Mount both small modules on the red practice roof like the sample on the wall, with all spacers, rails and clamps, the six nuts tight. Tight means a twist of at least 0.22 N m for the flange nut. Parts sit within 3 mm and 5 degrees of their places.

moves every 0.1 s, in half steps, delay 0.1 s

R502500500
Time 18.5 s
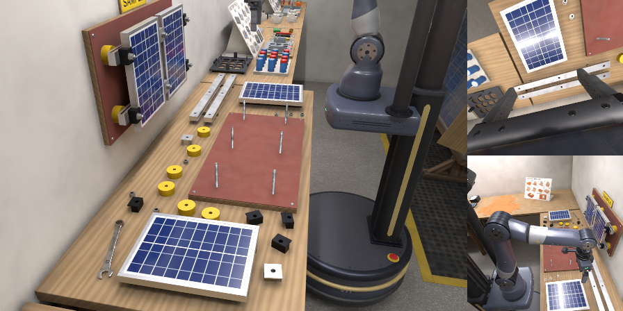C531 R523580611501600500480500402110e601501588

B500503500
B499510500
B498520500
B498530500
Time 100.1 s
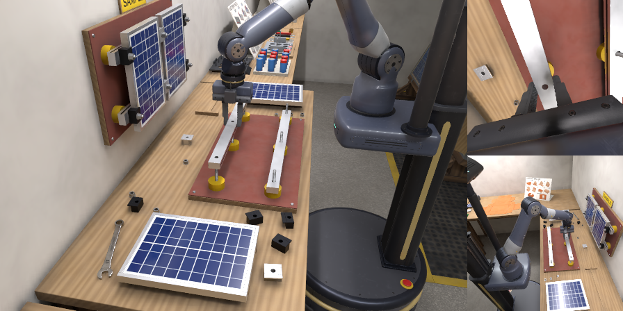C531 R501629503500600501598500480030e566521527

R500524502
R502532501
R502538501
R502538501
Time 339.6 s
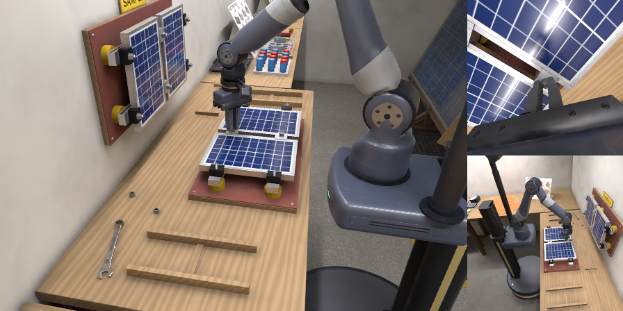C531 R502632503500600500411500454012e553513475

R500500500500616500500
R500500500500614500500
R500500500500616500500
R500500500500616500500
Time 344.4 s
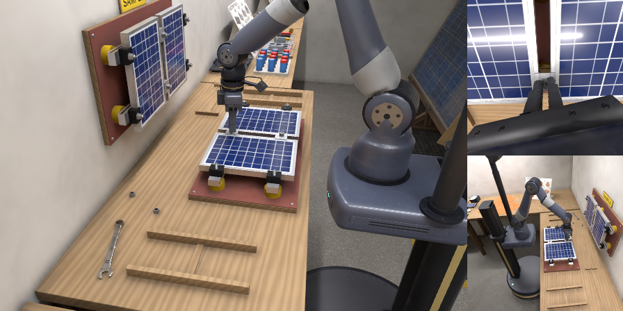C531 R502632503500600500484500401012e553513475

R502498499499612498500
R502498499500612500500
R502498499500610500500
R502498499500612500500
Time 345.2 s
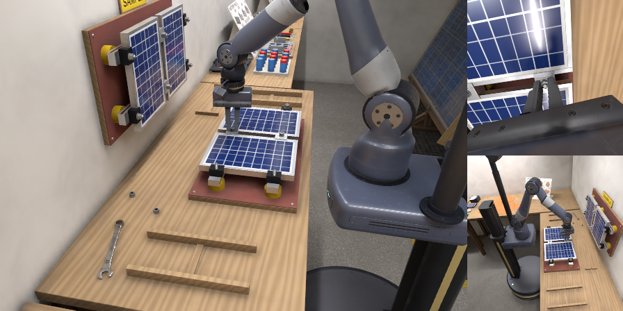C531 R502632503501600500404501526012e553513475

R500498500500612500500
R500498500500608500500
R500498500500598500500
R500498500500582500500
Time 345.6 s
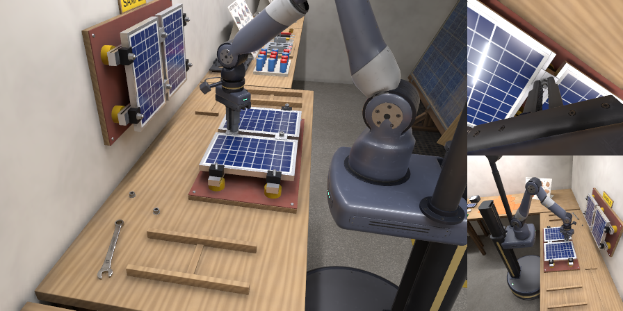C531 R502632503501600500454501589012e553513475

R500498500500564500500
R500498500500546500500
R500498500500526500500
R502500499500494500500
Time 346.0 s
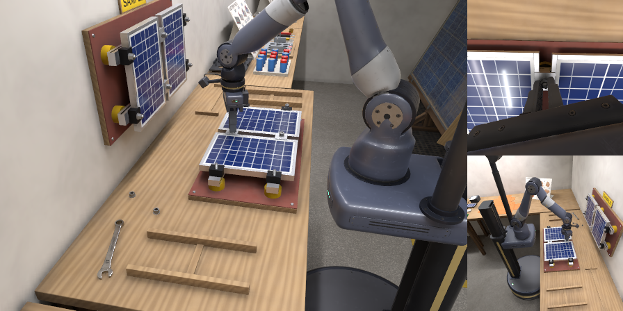C531 R502632503501600500494501600012e553513475

hold
hold
hold
hold
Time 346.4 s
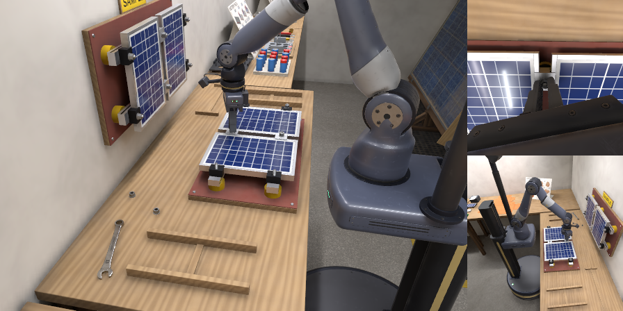C531 R502632503501600500489500599012e553513475

R502500499500500500513
hold
hold
hold
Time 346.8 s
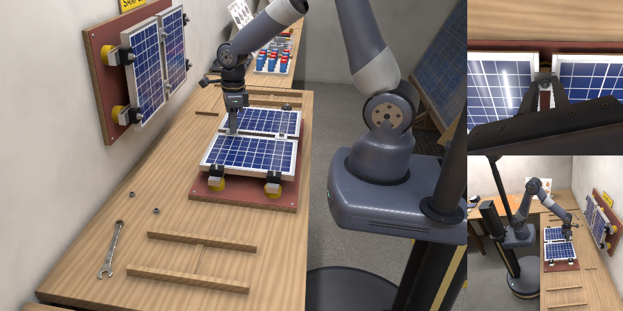C531 R502633503501600500489500599025e553513475

R500496500
R500486500
R499474498500498500500
R496464491500488500500
R487460481501476498500
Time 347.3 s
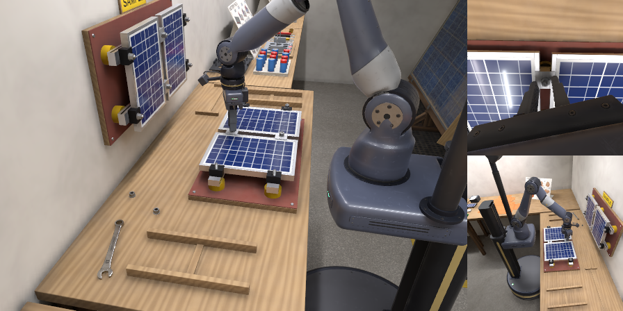C531 R501629502501600500488500599025e555511473

R475472467503460497500
R461492454505444495500
R449510441507424494500
R442518430507412494500
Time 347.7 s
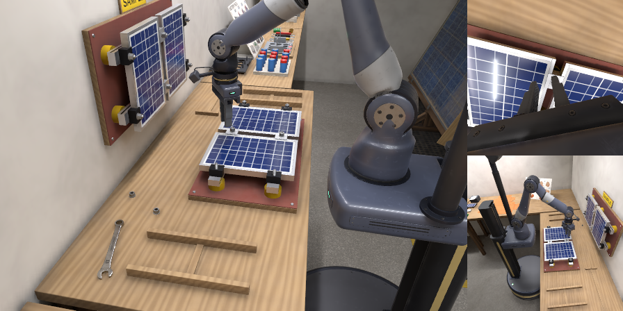C531 R494625494504600503454499589025e551512468

R437524424509406494500
R434524422509404494500
R435524424509404496500
R433524425510404499500
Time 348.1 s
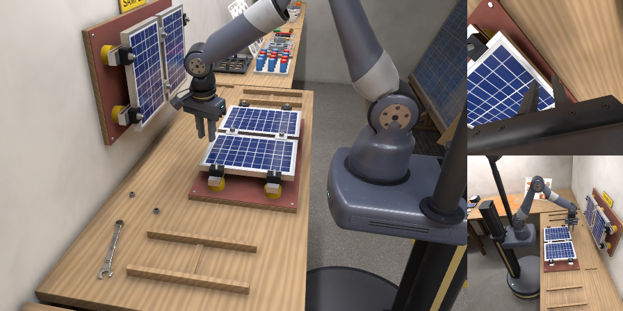C531 R480630478503599512407498537025e541517459

R430524421509402502500
R430522421509404502500
R430522421509404504500
R430522423510406506500
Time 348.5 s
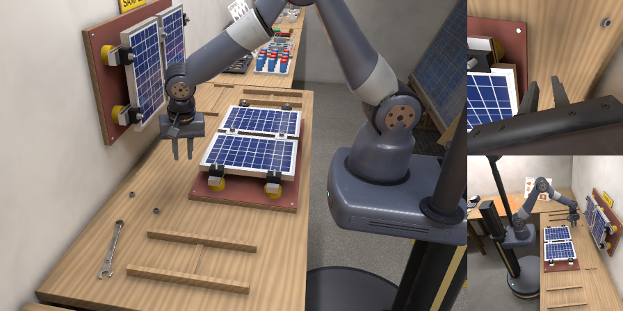C531 R464635461491598518407498464025e533524450

R428520430508412506500
R425516443507426504500
R425510466505448503500
R428506484503468503500
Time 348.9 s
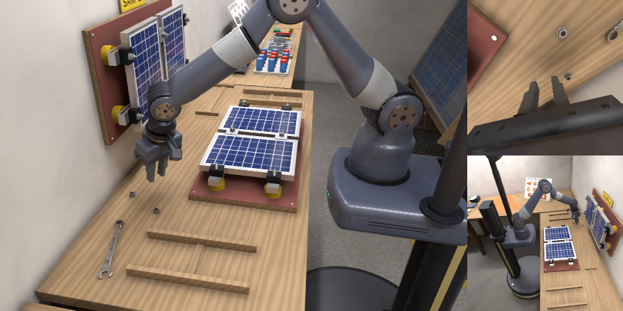C531 R447640446478597515444500417025e525532445

R446502500501484502500
R468500504
R486496504
hold
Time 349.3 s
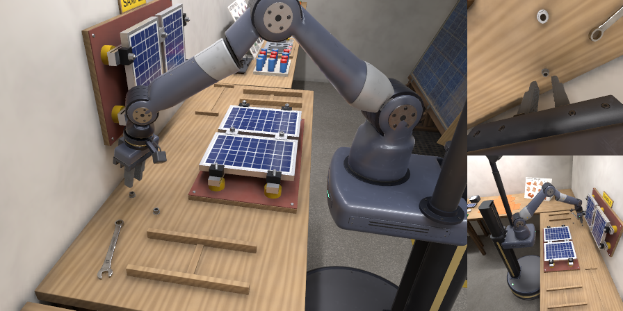C531 R437641446476596513453500411025e521537445

hold
hold
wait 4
R501508504
R499520504
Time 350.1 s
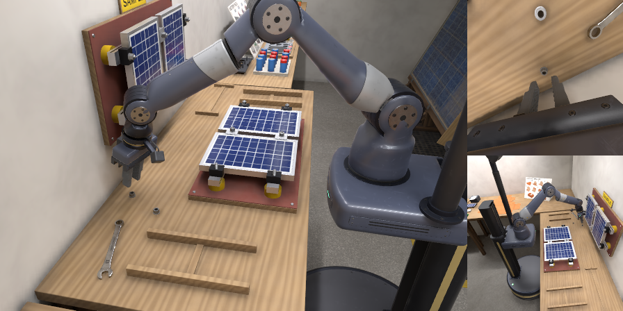C531 R437641446476596513453500412025e521538445

R496534507501502502500
R492542508
R491536506
R495526505
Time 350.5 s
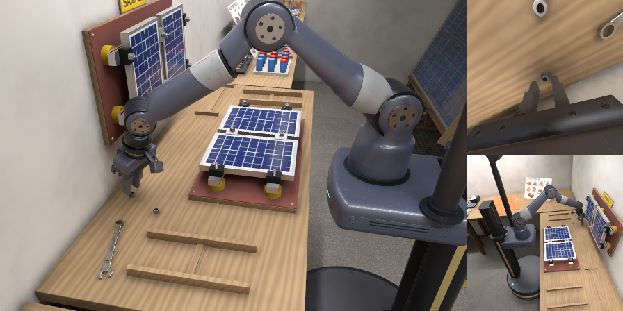C531 R435650447476596513453500412025e517543445

R499512502
hold
hold
hold
R502498501500500500475
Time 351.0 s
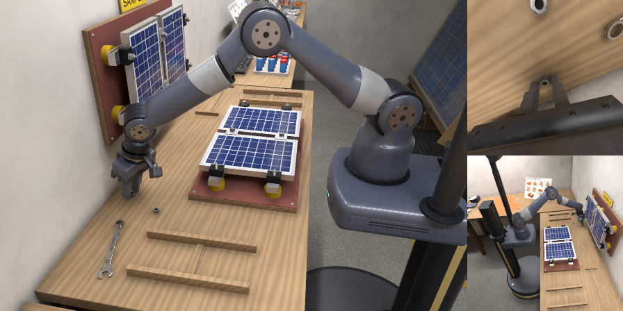C531 R434651447475596513453500412025e516544445

hold
hold
hold
hold
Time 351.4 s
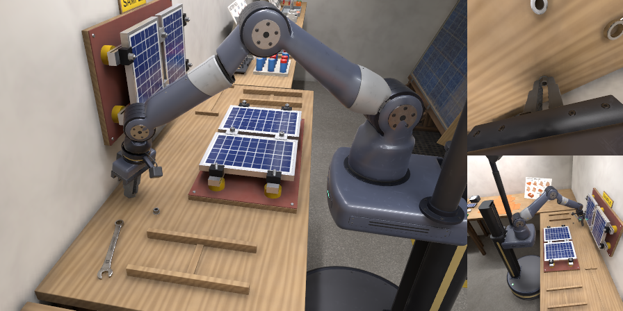C531 R434651447476596513453500412012e516544445

hold
R504494501
R508486500
R524484496
R547492492
R562492492500486500500
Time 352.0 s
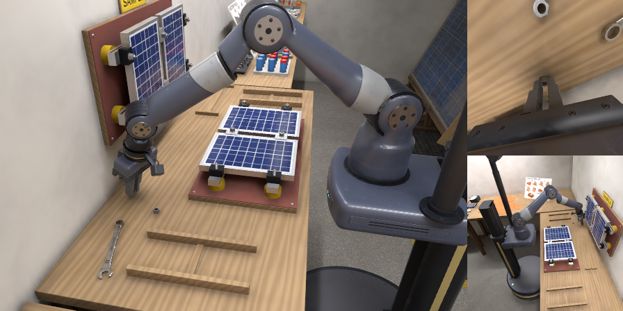C531 R439649446475596513452500412012e520540445

R564486493500464500500
R559478497499442498500
R552474501499426498500
R549470504500418500500
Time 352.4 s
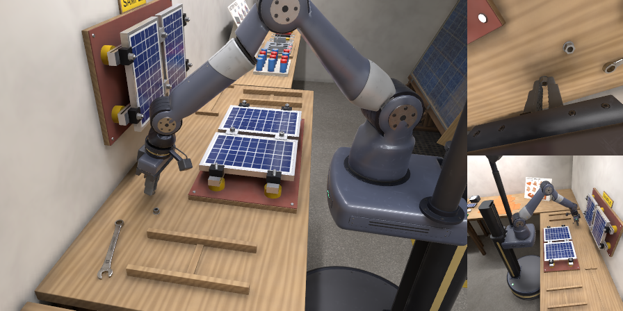C531 R451646445473596505483500401012e528529447

R547470504500414500500
R549470504500410500500
R549470504500410500500
R550468503502408499500
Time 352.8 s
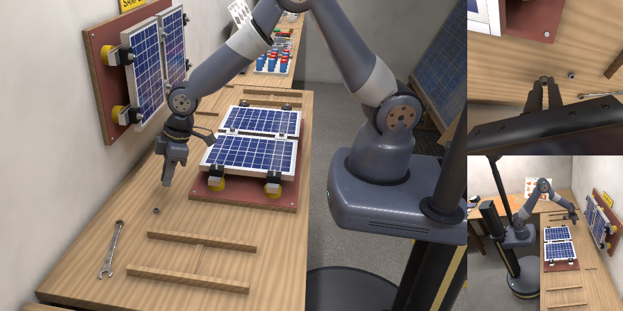C531 R461640446476596487546500411012e535522453

R555466504502402499500
R557466506500396500500
R560466509500396500500
R560464509500394500500
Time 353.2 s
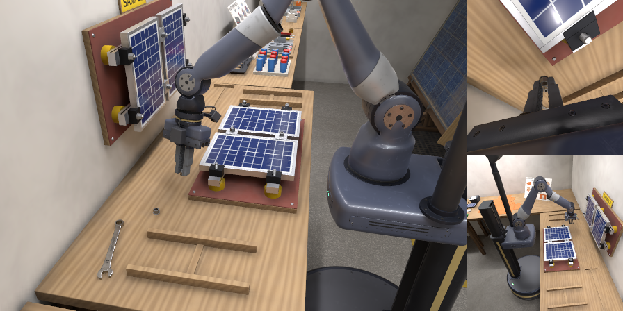C531 R473633446491596474594500466012e540518457

R561466511500394500500
R559466511502398499500
R555468512502404499500
R549472512500416500500
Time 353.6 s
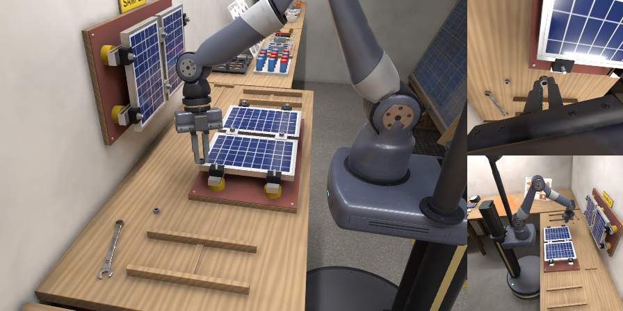C531 R485625449512596475591500542012e544515457

R536480509500438500500
R524486506500458500500
R513492503500478500500
hold
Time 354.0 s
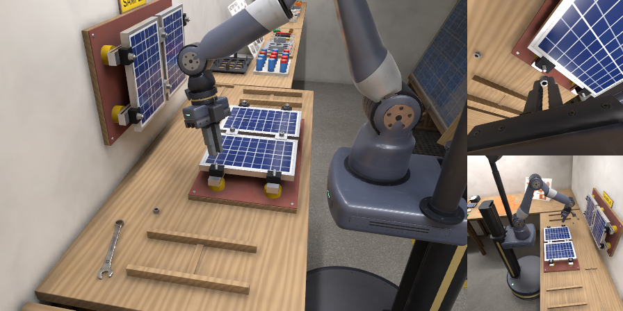C531 R492621450521596482566500575012e547513456

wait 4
R501500502
hold
hold
R502510499
R502522499
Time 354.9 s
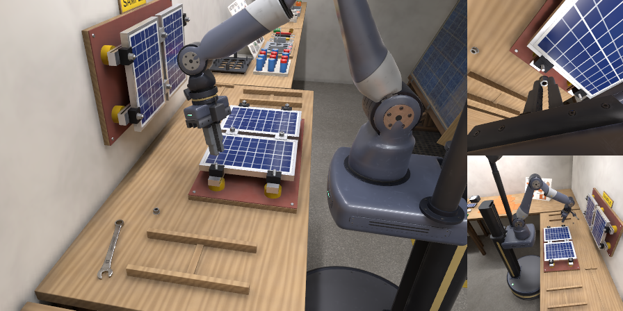C531 R492622450521596482565500576012e546513456

R502528501
R501528502
R501524502
R502520499
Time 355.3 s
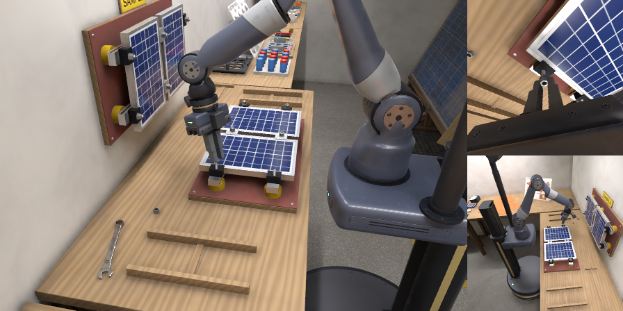C531 R492628450521596482565500576012e543516456

R502514499
R502514499
R502508501
hold
